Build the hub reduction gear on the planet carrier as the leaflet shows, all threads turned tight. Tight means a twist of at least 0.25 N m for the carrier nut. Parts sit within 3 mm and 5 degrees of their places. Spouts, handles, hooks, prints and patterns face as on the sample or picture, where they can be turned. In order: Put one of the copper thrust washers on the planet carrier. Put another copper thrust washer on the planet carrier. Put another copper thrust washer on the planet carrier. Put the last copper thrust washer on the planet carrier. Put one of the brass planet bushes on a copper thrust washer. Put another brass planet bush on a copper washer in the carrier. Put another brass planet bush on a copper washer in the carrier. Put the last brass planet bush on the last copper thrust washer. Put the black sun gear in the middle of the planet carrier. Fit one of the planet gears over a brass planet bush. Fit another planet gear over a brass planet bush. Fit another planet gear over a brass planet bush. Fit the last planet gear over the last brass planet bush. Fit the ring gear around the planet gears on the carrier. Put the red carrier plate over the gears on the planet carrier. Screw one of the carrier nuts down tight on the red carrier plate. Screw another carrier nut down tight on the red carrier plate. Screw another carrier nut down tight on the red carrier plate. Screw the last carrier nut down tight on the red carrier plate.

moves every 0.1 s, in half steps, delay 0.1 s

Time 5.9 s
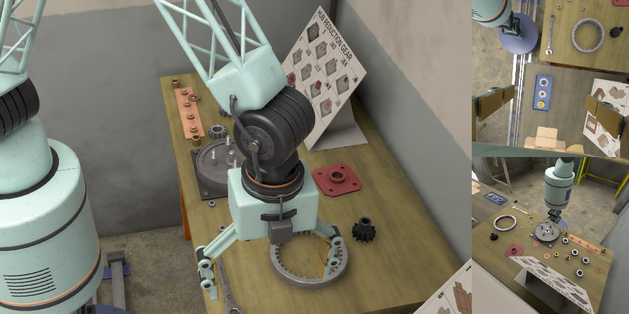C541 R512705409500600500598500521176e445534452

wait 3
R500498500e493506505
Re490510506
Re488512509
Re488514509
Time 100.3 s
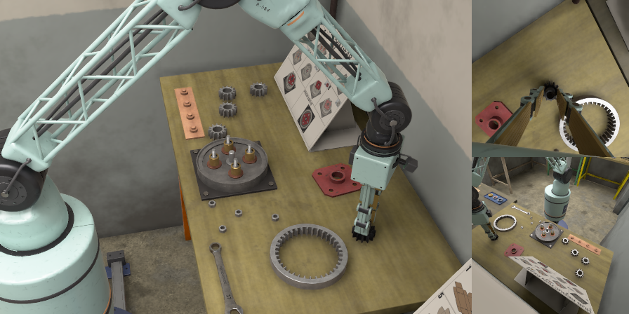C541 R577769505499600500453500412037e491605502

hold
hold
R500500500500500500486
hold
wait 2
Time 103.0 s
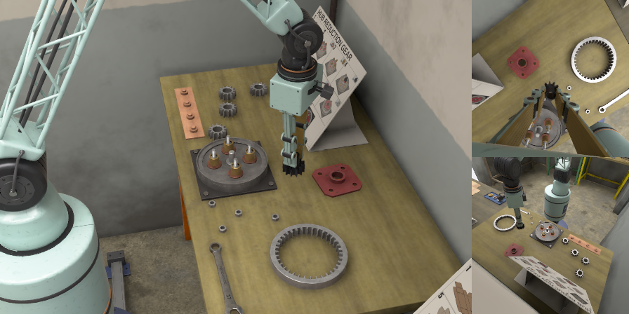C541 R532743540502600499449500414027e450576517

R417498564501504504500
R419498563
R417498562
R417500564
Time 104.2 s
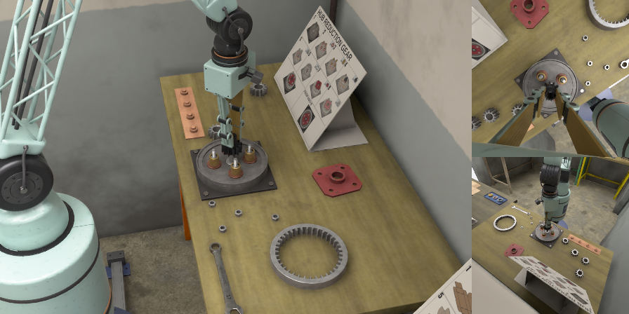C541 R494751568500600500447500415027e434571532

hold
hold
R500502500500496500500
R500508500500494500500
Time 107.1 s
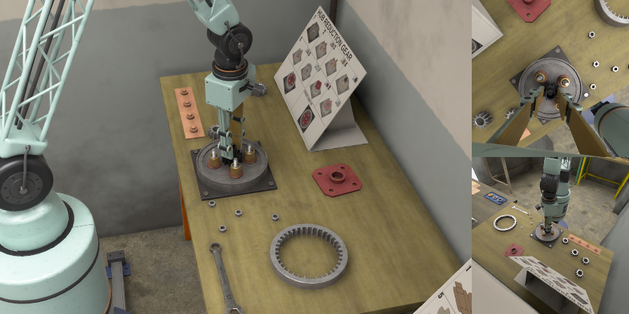C541 R495760568500600500450500414040e441575537

R492452523500506500500
R488462547500512500500
R484478564498522501500
R480492570499530503500
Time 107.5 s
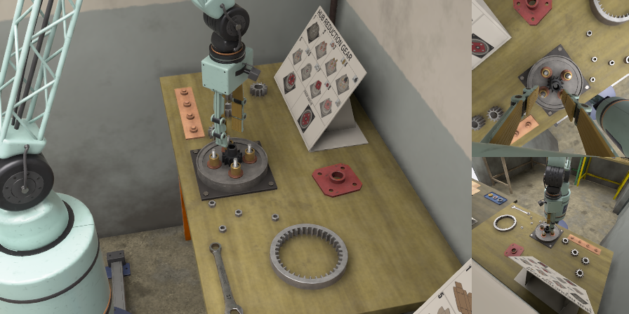C541 R493751575500600500444500417065e434572535

R480500576501532502500
R477500575503534501500
R477502575504534499500
R479508573503534501500
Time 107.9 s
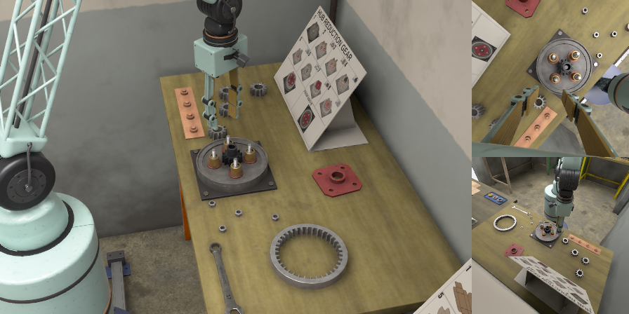C541 R488750591500600499425499434065e431573544

R482522569503534501500
R485538561504534500500
R487554544504530500500
R493562526504524500500
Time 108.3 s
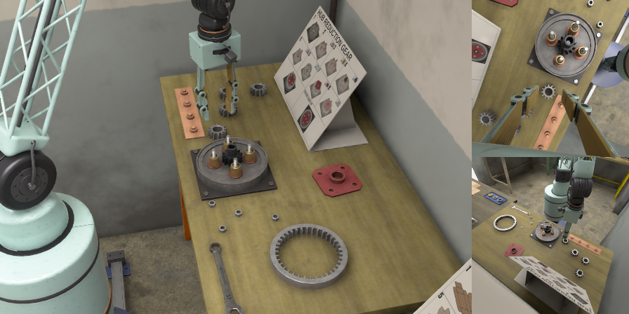C541 R484756605500600498410500456065e432577554

R496556512504514500500
R499540503
R500520500503500501500
R500508500
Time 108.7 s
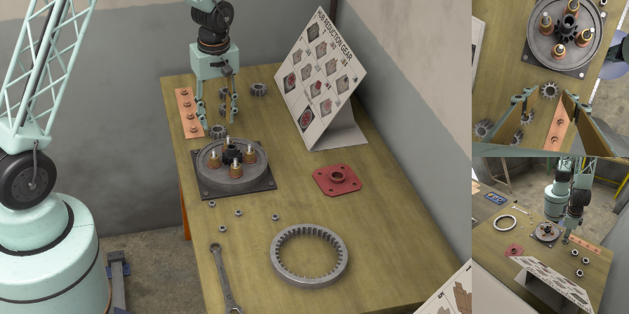C541 R483767607500600499407500464065e438583562

hold
hold
R500514500
R500526500
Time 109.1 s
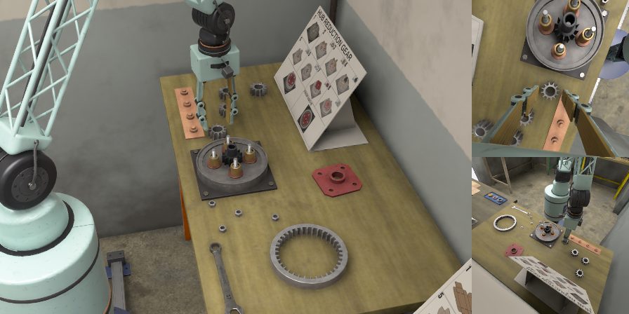C541 R483767608500600500407500464065e438583562

R500532500
R500526500
R503520501
R500514500
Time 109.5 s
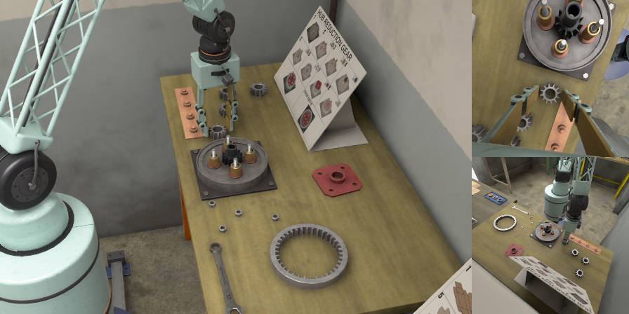C541 R483774608499600500407499464065e442587565

hold
R500500500
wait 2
R500500500500500500486
hold
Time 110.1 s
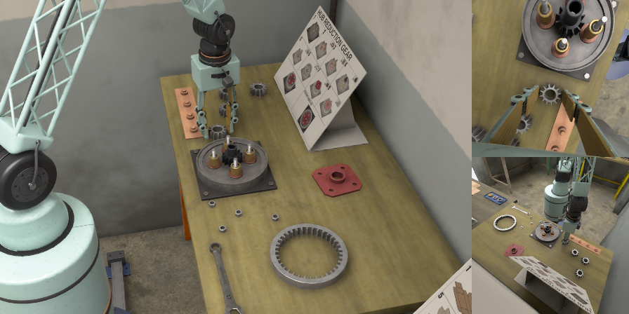C541 R483775608499600500407499464065e443587566

hold
hold
hold
hold
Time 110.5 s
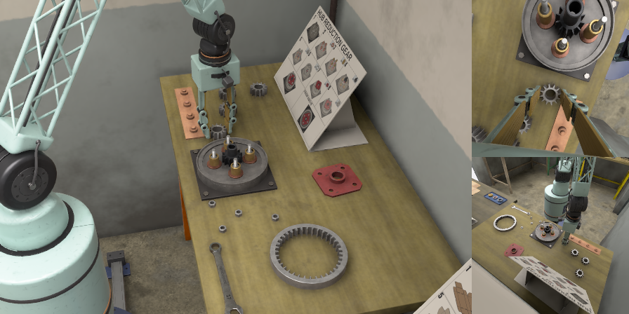C541 R483775608499600500407499464055e443587566

R500500500500500500496
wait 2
R500488500
R500474500
R500450500
R502430499500502500500
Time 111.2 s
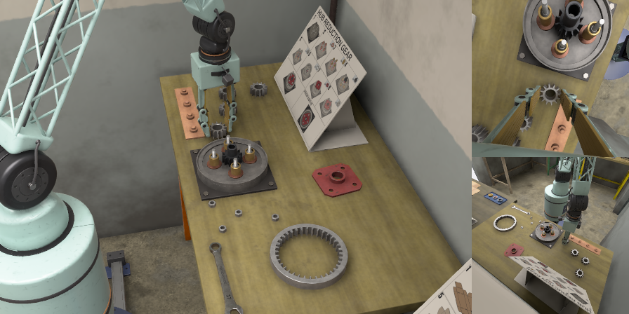C541 R483772608500600500407500464055e441586565

R502412493500504500500
R505412481500508500500
R514428454498514501500
R523452427498516501500
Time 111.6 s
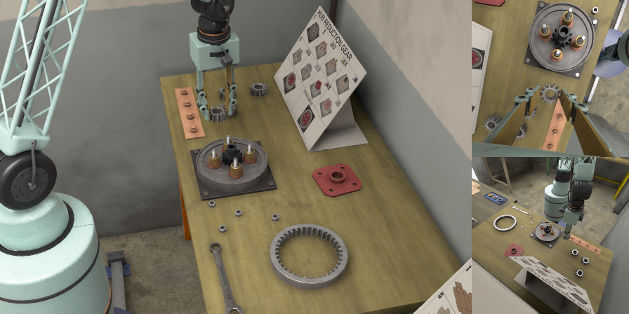C541 R484755606500600501406500467055e432577554

R528476412498516501500
R527496408498512501500
R524518422497508499500
R518532442
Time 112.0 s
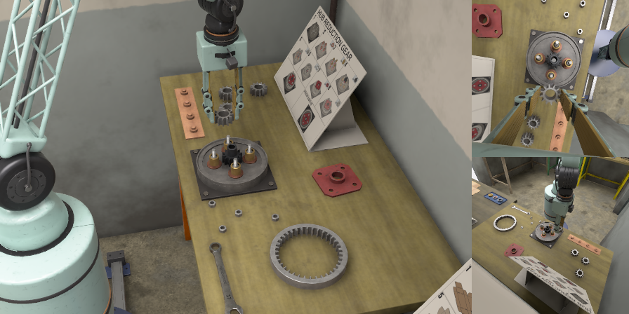C541 R489748588499600502403500478055e431572541

R509538469
R502534489496500500500
R498520501
R501506502
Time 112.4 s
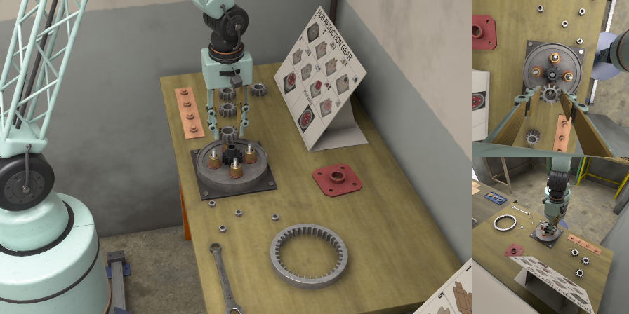C541 R492756580499600501402500480055e437574541

hold
hold
hold
R500504500
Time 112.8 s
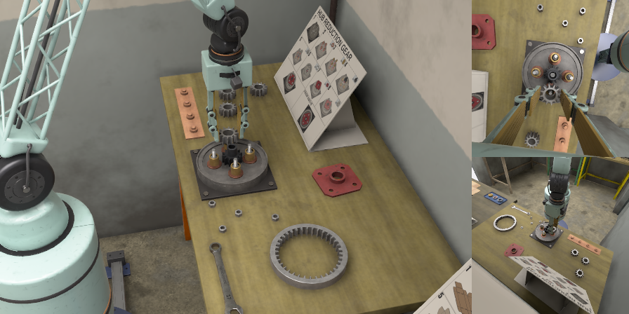C541 R492756580500600500402500479055e437575541

R500508500
R500510500
R500508500
R500510500
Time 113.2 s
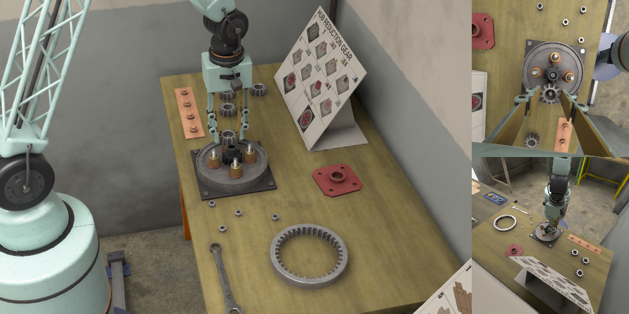C541 R492758580500600500402500479055e438576542

R500510500
R500508500
R500508500
R500510500
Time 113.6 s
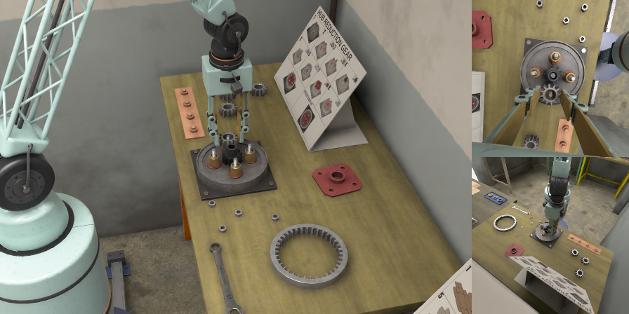C541 R492760580500600500402500479055e440577543

R500510500
R500508500
R500508500
R497510499
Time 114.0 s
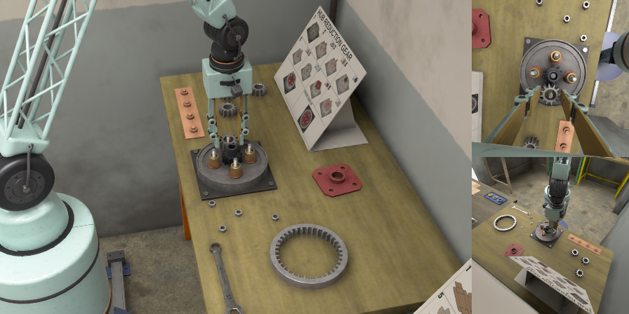C541 R492763580500600500402500479055e441578544

R497510499
R500510500
R500508500
R500504500
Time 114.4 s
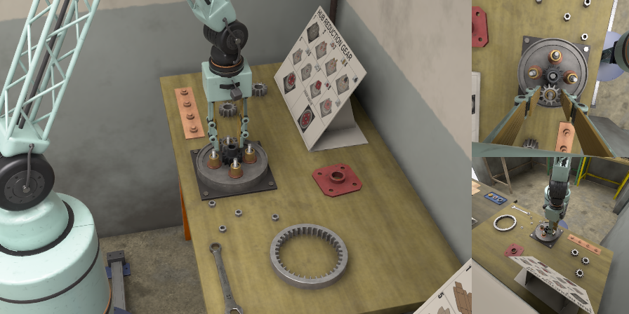C541 R492765580500600500402500479055e443579546

hold
hold
R500500500500500500510
hold
hold
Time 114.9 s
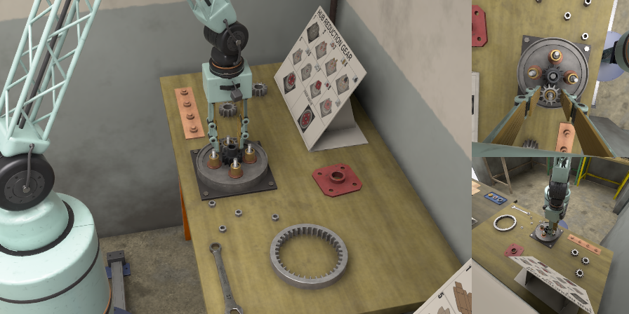C541 R492766580500600500402500479055e444579546

hold
hold
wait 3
R500478500
R501452502
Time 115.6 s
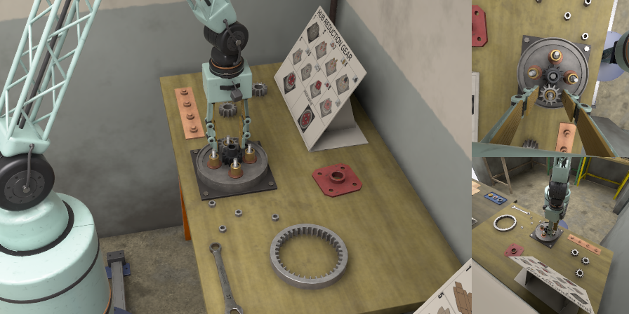C541 R492766580500600500402500479065e444579546

R499432515
R499430537
R499452569498498501500
R500482594500496500500
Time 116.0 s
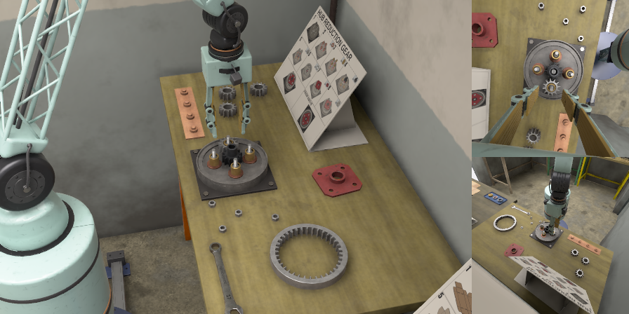C541 R492753584500600500402500479065e435574542

R499502610501494502500
R497502608501494502500
R499506610503492501500
R499510608504490500500
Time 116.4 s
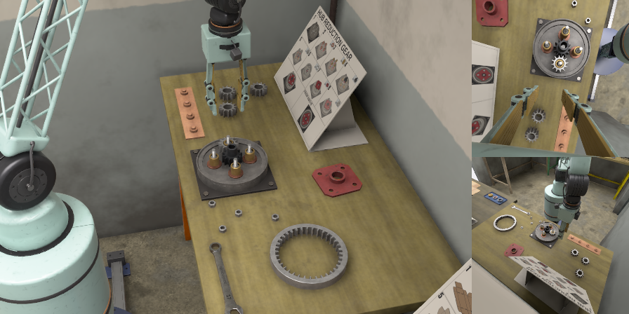C541 R491750605500600499403499476065e434578553

R498520606504492499500
R498534601504492499500
R499554582504494500500
R500564556504496500500
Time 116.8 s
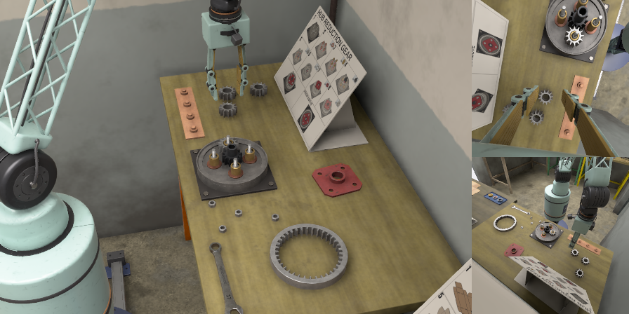C541 R491754628500600498405499470065e436585568

R499560530
R498544511
R501524502
hold
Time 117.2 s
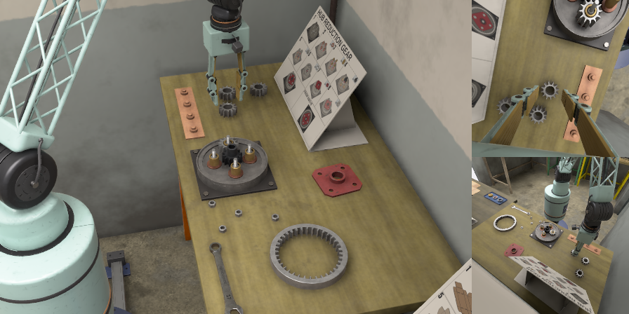C541 R491766636500600498405499468065e441593577

hold
hold
R500514500
R500528500
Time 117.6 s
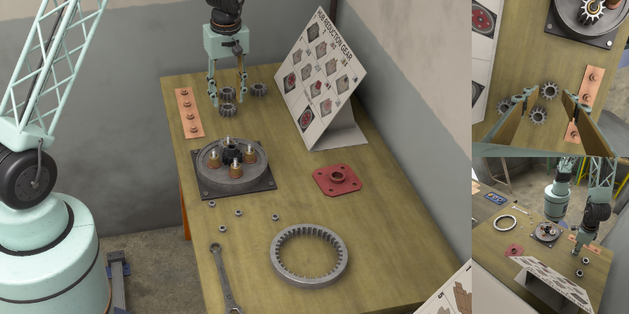C541 R491767636500600500405500468065e441593577

R503532501
R500526500
R500520500
R500514500
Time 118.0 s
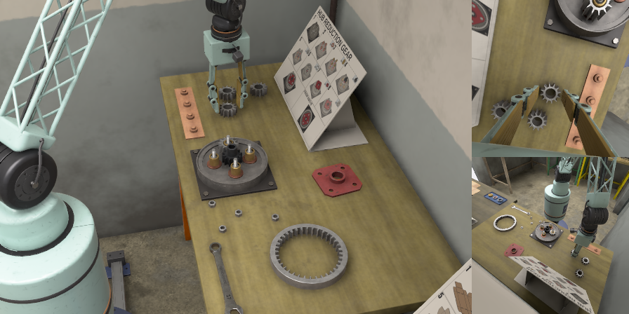C541 R491773636500600500405500468065e444596580

R500506500
hold
hold
hold
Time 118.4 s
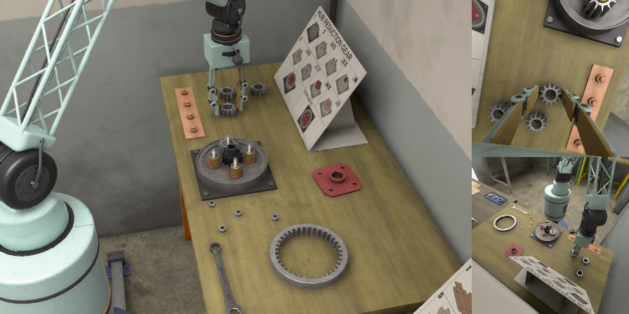C541 R491775636500600500405500468065e444597581

R500500500500500500486
hold
hold
hold
hold
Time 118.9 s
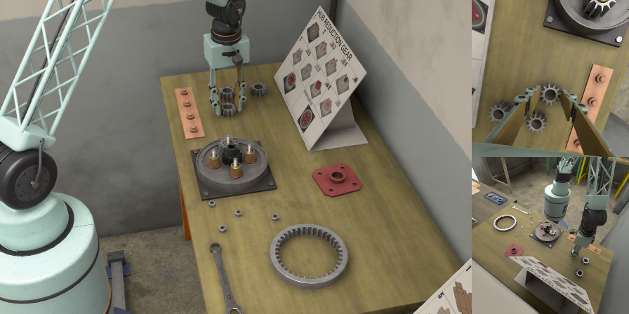C541 R491775636500600500405500468055e444597581

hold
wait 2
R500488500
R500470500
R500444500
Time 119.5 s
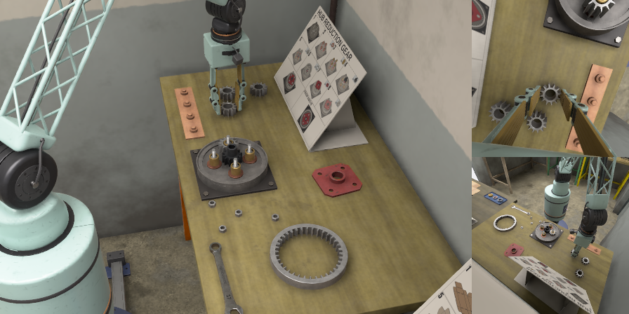C541 R491773636500600500405500468055e444597580

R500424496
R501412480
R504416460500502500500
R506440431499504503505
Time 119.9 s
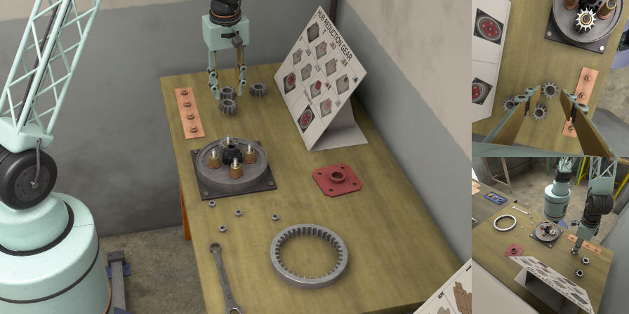C541 R491756633500600500405501468055e438588572

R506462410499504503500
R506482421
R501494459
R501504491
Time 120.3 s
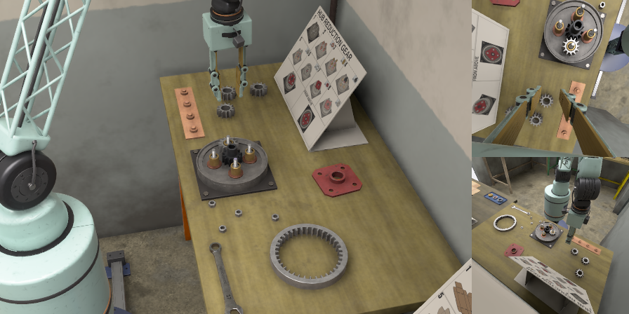C541 R492748617500600502405501470051e434580558

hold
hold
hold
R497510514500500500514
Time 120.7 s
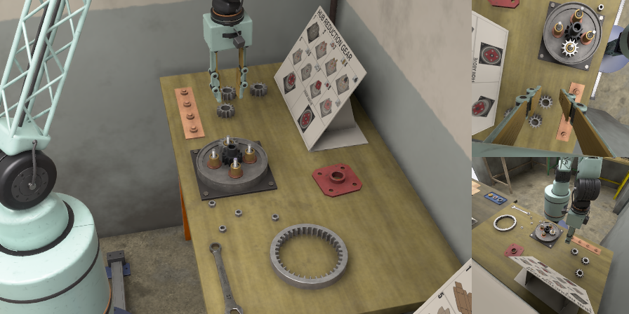C541 R492749617499600501404500470051e435580558

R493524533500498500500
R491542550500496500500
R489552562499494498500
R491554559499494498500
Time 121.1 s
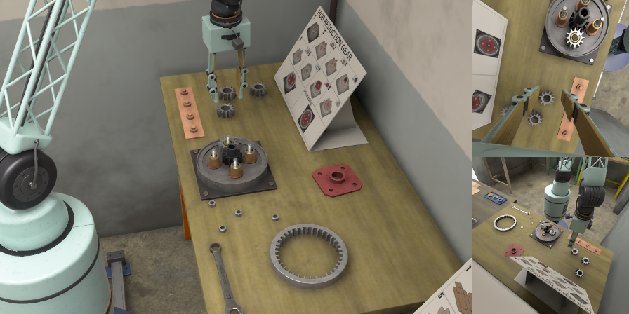C541 R491755625499600500405500468065e436583564

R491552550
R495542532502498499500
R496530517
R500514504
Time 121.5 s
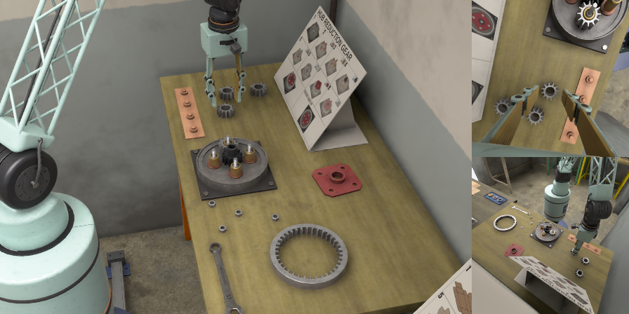C541 R489766635500600498406499466065e440591576

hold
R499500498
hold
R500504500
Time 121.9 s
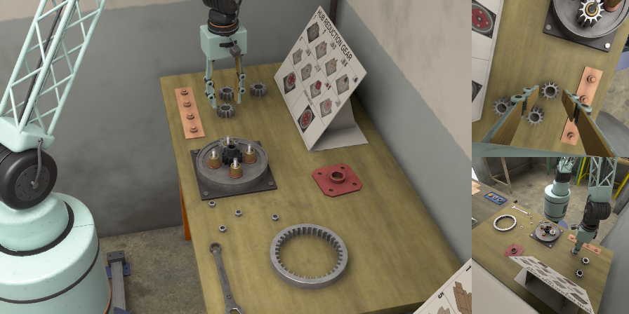C541 R489767635500600499406500466065e440592577

R500514500
R500526500
R500530500
R500526500
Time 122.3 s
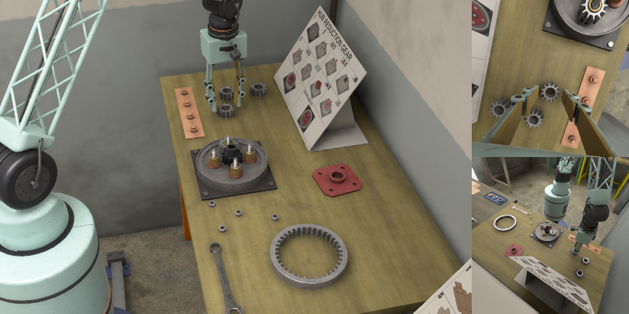C541 R489771635500600499406500466065e441594578

R500518500
R500512500
R500506500
hold
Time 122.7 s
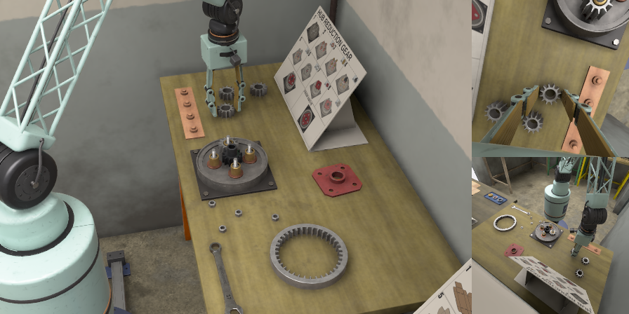C541 R489775635500600500406500466065e443596580

hold
R500500500500500500486
hold
hold
hold
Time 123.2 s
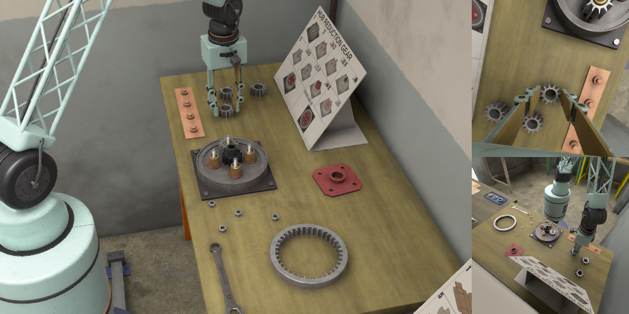C541 R489775635500600500406500466055e443596580

hold
R500500500500500500496
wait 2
R500488500
R500472500
R500446500
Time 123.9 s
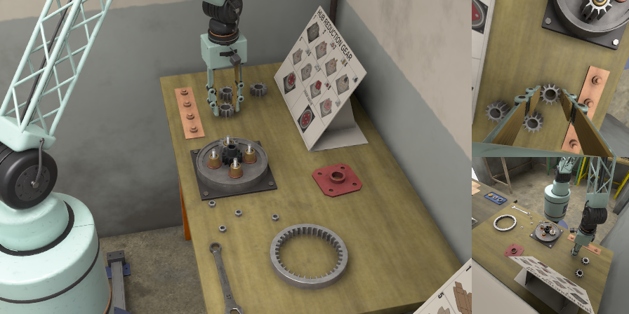C541 R489773635500600500406500466055e443596580

R501426497
R502412482
R505414462501502502500
R506434433501504502500
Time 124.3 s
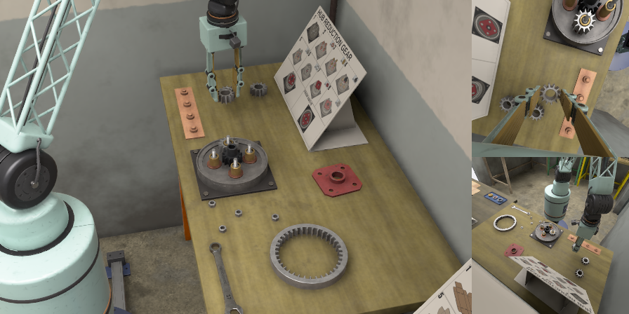C541 R489757632501600500406501466055e437588572

R509458413498504501500
R510478402498506501500
R510488398496506501500
R510496398496508500500
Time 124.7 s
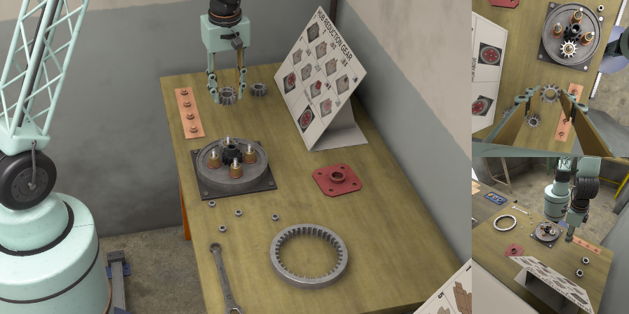C541 R491748613500600502405501470055e433579557

R510498398496508500500
R510498398496508500500
R511500395496508500500
R510500398496506500500
